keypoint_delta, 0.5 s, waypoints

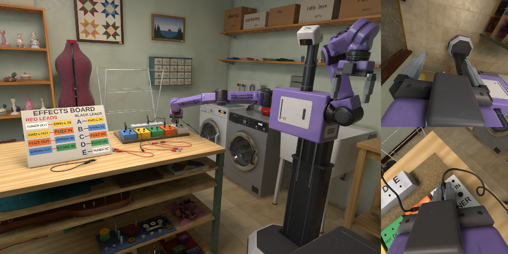R -90 460 1862, 0 74 67, 100 0 -1, 11. L 554 110 869, 0 100 0, -51 0 86, 94. Base. Camera 1413, 1 26 97, 100 -3 0

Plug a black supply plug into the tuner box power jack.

R507514502499501497477501500 L499500500 B500500500
